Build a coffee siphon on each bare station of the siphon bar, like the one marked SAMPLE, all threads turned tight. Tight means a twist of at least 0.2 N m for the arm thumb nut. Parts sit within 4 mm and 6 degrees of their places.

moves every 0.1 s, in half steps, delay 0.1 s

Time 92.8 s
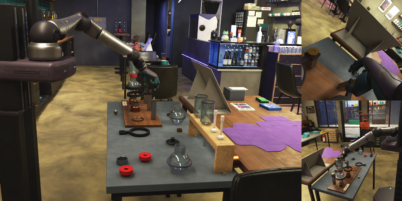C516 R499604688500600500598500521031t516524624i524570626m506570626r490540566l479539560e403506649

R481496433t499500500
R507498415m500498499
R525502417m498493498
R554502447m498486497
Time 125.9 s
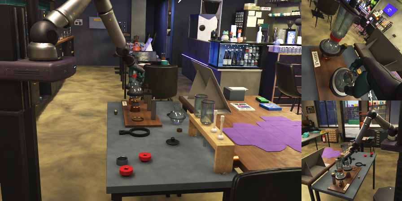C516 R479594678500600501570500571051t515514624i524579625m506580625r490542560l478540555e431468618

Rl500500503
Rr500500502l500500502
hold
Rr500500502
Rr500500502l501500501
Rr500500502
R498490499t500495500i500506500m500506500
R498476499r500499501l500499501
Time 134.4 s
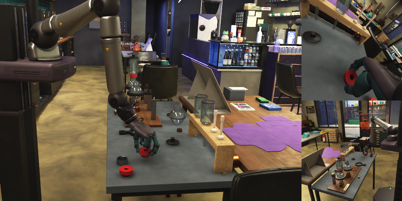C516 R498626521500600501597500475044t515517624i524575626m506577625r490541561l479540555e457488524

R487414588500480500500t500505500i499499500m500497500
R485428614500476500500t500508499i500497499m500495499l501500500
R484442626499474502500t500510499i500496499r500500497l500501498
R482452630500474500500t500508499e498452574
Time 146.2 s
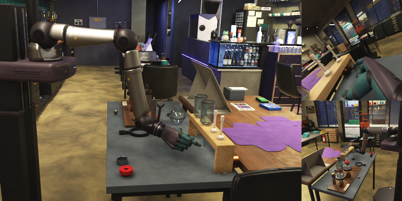C516 R550623522594532510512494401050t515503624i515591625m506543574r490540566l478539560e473527550

R525540439
R513528466
R505516483
R501506492500500500500
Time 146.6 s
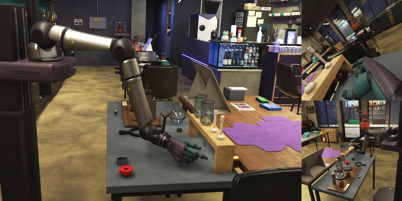C516 R554628514595530510510500401050t515503624i515591625m506543574r490540566l478539560e471534545

R499502497
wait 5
R499498502
R498498504
hold
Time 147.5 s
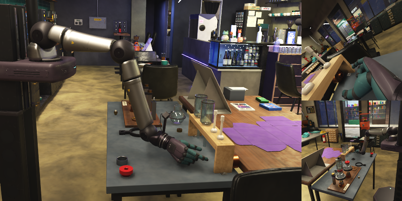C516 R554629513595530510510500401050t515503624i515591625m506543574r490540566l478539560e471534545

hold
R498498499
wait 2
R511498500
R523500502
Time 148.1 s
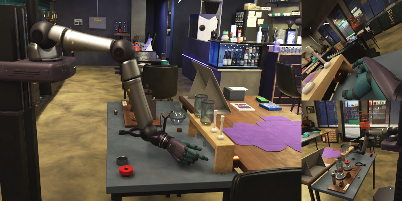C516 R554628514595530510510500401050t515503624i515591625m506543574r490540566l478539560e471534545

R539502506
R550502506501500498500
R555500509
R556500507
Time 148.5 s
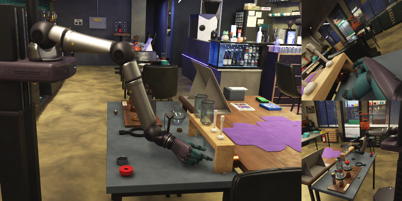C516 R560629515595529510510500401050t515503624i515591625m506543574r490540566l478539560e471539546

R553500508
R548502506
R541500507
R533500506
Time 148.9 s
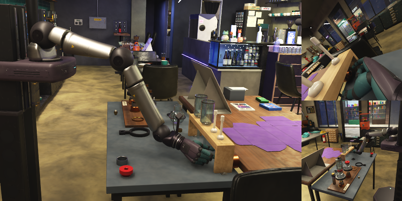C516 R569630516595529510510500401050t515503624i515591625m506543574r490540566l478539560e470545547

R524498504499500502500
R519500502
R511500500500500504500
R506502501499500506500
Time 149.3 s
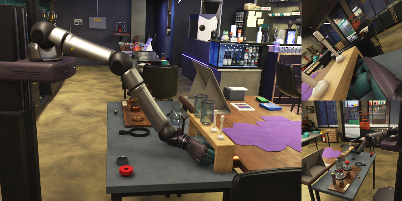C516 R574630516595530510510500401050t515503624i515591625m506543574r490540566l478539560e469548548

R502500501499500508500
R500500500499500506500
R498500504499500506500
R496500505
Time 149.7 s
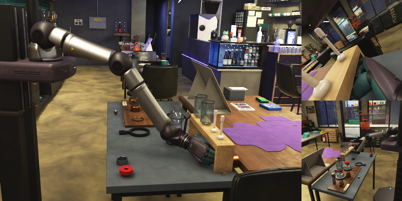C516 R575630517594533510510500401050t515503624i515591625m506543574r490540566l478539560e469547548

R497498507500500504500
R494498508
R496498509
hold
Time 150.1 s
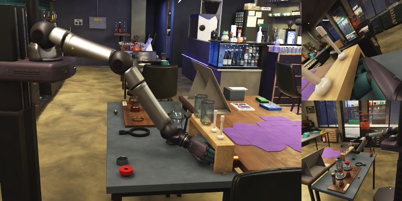C516 R574631518593536510510500401050t515503624i515591625m506543574r490540566l478539560e470545548

R497500503499500502500
R496500498500500504500
R498502495498500510500
R500506491498500514500
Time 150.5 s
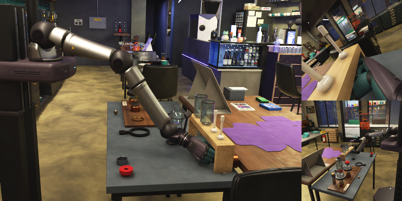C516 R574631518592537510510500401050t515503624i515591625m506543574r490540566l478539560e470544548

R500508491497500516500
R501508494499500517500
R500504500499500513500
R498502504500500511500
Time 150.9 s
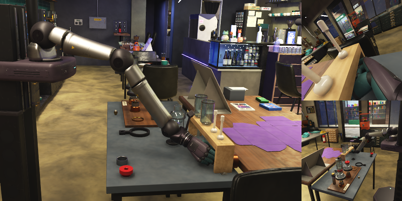C516 R574633517589546509510500401050t515503624i515591625m506543574r490540566l478539560e470543548

R498500505
R497500507
R496500509
R496498509
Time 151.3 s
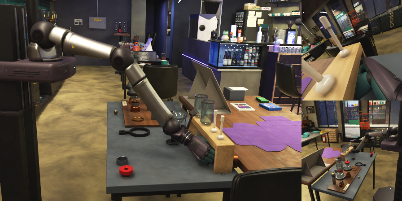C516 R574633518587549509510500401050t515503624i515592625m506543574r490540566l478539560e470542548

R496498509
R494498508
R494498508
R496498509i500499501
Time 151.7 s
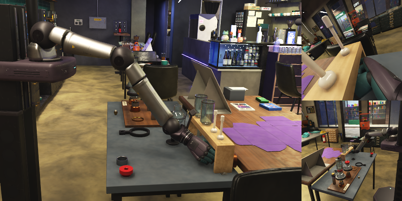C516 R574633520587549509510500401050t515503624i515592625m506543574r490540566l478539560e471541549

R497498507
R496498509
R496498509e501500512
R496498509
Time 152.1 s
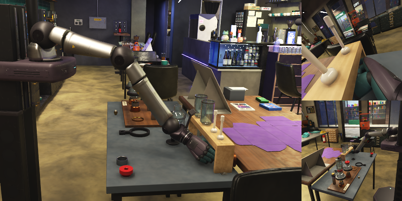C516 R573633521587549509510500401050t515503624i515592626m506543574r490540566l478539560e471541550

R497498507
R495498507
R496498505
Ri500499499
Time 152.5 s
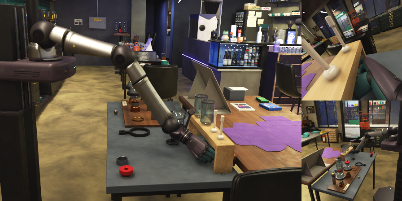C516 R573633522587549509510500401050t515503624i515591626m506543574r490540566l478539560e471541551

Ri500500499
hold
Ri500501500
hold
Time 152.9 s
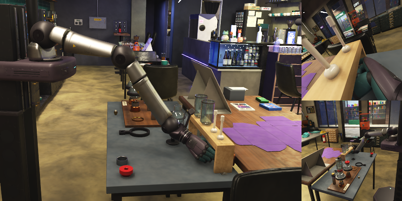C516 R573633523587549509510500401050t515503624i515591625m506543574r490540566l478539560e471540551

hold
hold
hold
hold
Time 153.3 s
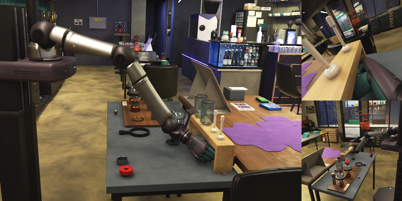C516 R573633523587549509510500401050t515502624i515592625m506543574r490540566l478539560e471540551

hold
R497498497500502500500
R498498495498506499500t500502500i500498500
R498498490498508499500t500506501i500493501m500500499r500500499l501500499
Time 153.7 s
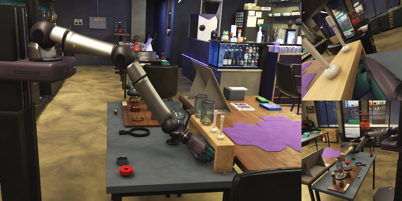C516 R573633522587549509510500400050t515503624i515592625m506543574r490540566l478539560e471541551

R499500488498508499500t500512500i500488500m500500497r500500497l501500497
R497500486498508499500t500503500i500497500m500501500r499500500l501500500
R497500486500508500500t500505500i501495500m500500499r499500500l500500501
R499498488497508501500t500499500i500501500m500500502r500500502
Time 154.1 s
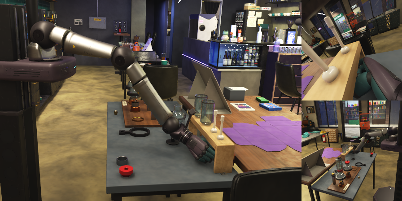C516 R573633520587548504505499400038t515510625i515583625m506544573r490540565l479539558e471543551

R500498489499508502500t500503500i500497500
R501498492497508501500t500505500i500494500m500500501r501500500
R501496492498508499500t500503500i500496500
R499498493498508499500t500503500i500496500
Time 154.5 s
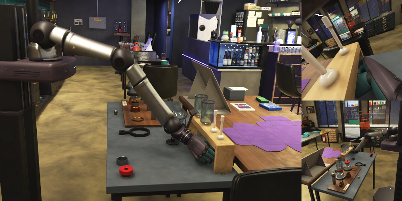C516 R574633518587549500501498400032t515514625i515578626m506544574r490540566l479539559e470544551

R499498493500508500500t500511499i500489499m500500497r499500498l500500498
R499498493500508500500t500501500i500497500m499500500r499500500l500500501
R501498494500506500500t500509499i501491499m500500499r500500499l500500499
R501498494498504499500t500501500i500501500m500500502r500500501l500500501
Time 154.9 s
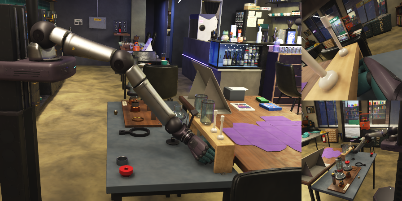C516 R574633517587549495496498400023t515520624i516572625m506543573r490540565l479539559e470546551

R500498496t500505499i500494499m501500500
R500498496t500498500i499503500m500500501r500500501
hold
hold
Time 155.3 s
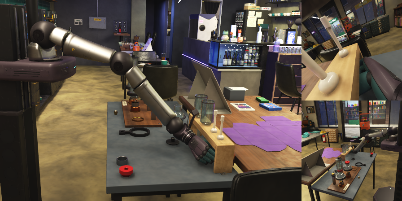C516 R574633516587549494495497400019t515523624i515570625m506543574r490540566l478539559e470547551

Rt500500501i500501500
Rt500507499i500494499m500500499r500500499l501500499
Rt500502500i500498500m500500501r500500501l501500500
Rt500509498i500493499m500500499r500500499l500500499
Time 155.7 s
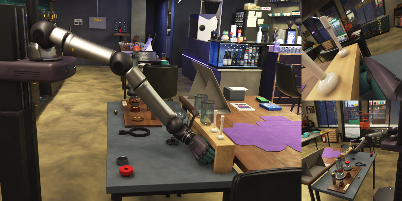C516 R574633516587549494495497400016t515525624i515569625m506543573r490540565l479539559e469547551

Rt500500501i500500501m500500501r500500501l500500501
Rt500505499i500495499m500500499r500500499l500500499
Rt500499501i500500501m500500501r500500501l500500501
Rt500505499i500495499m500501500r500500499l500500499
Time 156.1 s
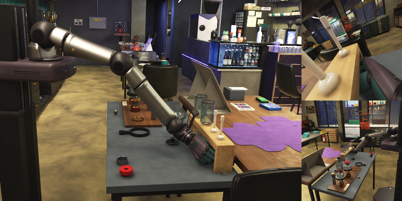C516 R574633516587549494495497400011t515529624i515566625m506543573r490540565l479539559e470547551

Rt500498501i500502501m500500501r500500501l500500501
Ri500501500
Rt500502500i500499500
Rt501513497i502487497m500500498r500501498l501500498
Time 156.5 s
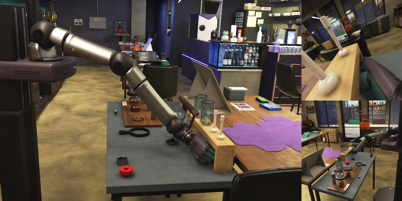C516 R574633516587549494495497400012t515528624i516566625m506543574r490540566l478539560e470547551

Rt500503500i500497500m500501500r500501500l501500500
R498498499t500503499i500498499
Rt501512496i501488496m500500498r500500498l500500499
Rt502521492i503479492m500500497l500500497
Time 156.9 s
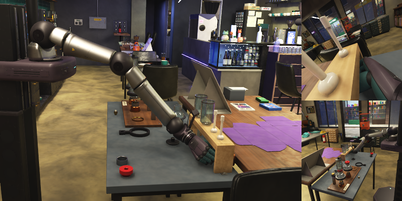C516 R574633516587549494495497400008t515531624i516564625m506544574r490541566l479539559e469547551

Rt502522492i504477491m500500497r500500497
Rt502522492m500500497r500500497l501500497
Rt502520493i503481493m500500497r500500497
Rt502513496i500489496m500500497r500500497l501501498
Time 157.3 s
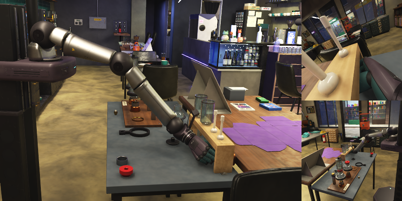C516 R574633516587549494495497400006t514532624i518562625m506544570r490540562l479539556e469547551

Ri500490497m500500497r500500497l500500498
Rt503512497m500500497l500500498
Ri501490497m500500497r500501497l500500498
R496498498
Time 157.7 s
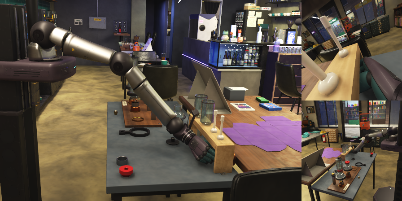C516 R574633516587549494495497400006t515532624i516563625m507544566r491540559l479540553e469547551

R494496499t502512496i501489496m500501498r499501498l500501499
R487496499
R483496499
R477496498t502513496i502487496m500500499r500502499l500501499
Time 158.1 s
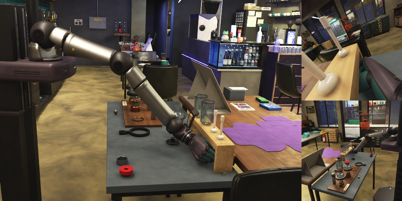C516 R573633516587549494495497400007t516532624i515563624m507545563r490541557l479541552e470546551

R470496500t502514496i502486496
R461496500t502515495i503485495
R454496500t502516495i503484495
R446496498
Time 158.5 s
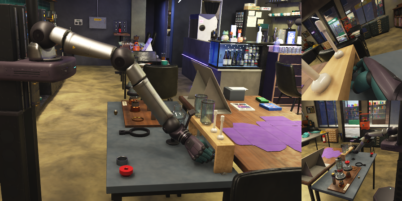C516 R568633516587549494495497400007t515532624i516563625m507545563r490543556l478542551e471540551

R437496499
R428498499i502485495
R426498500
R424498499t503514496i502486496
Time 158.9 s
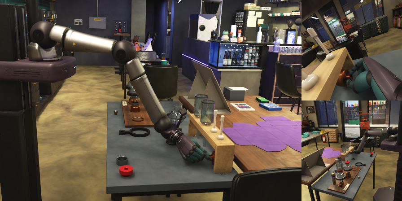C516 R558633516587549494495497400007t515532624i516563625m507545563r490543556l478542551e472533550

R426498500t503516495i502485495
R435498500t503518494i502483494
R444498499e502482501
R457498499t503517494e502488505
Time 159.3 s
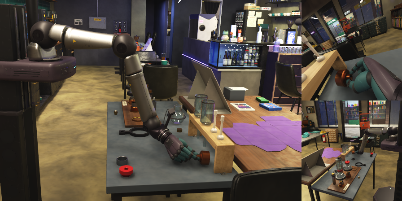C516 R547633516587549494495497400007t515532624i515563625m507545563r490543556l478542551e473528549

R467498501t502516495i502485495
R476500500
R485498500
Rt502515495i502486495
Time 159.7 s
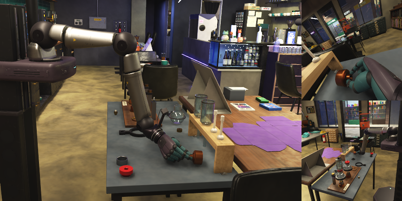C516 R541633516587549494495497400007t515532624i515563625m507545562r490543556l478542551e473527550

hold
R496498498i502486496
hold
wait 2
R497494501500500504500t502513496i502488496
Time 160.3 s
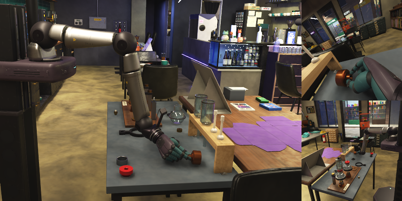C516 R541633516587549494495497400007t515532624i515563625m507545562r490543556l478542551e473527550

R496490500500500509500t502512496
R493484501501498513500i502489497
R488482501501496518500
R486480503503494523500i502488496
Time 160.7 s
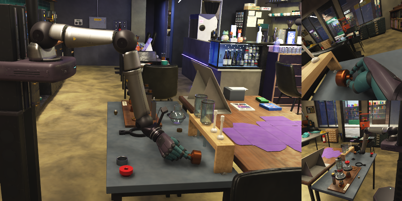C516 R540632516584553495496497400007t515532624i515563625m507545562r490543556l478542551e473522549

R483478504501492527500i502487496
R482476505502490529500
R482476507501486533500t502514496i502486496
R481476509501482538500
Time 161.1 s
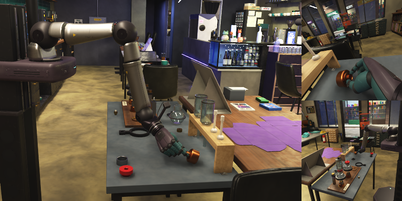C516 R537629517575566499501498400007t516532624i516563625m507545562r490543556l478542551e473512549

R480478511498480539500i502486495
R479478513498478540500t501513496
R478480516496476540500t501512496i502488496
R479482517496474540500
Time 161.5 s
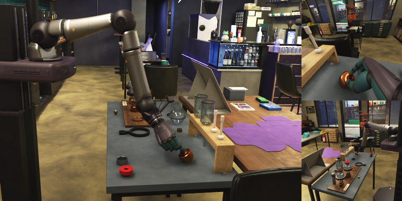C516 R534626519559581506513498401006t515532624i515563625m507545562r490543556l478542551e471502552

R479484517494474539500t502513496i502488496
R480486520491472540500t502514496i502487496
R480488522489470539500i502486496
R479490523488470538500
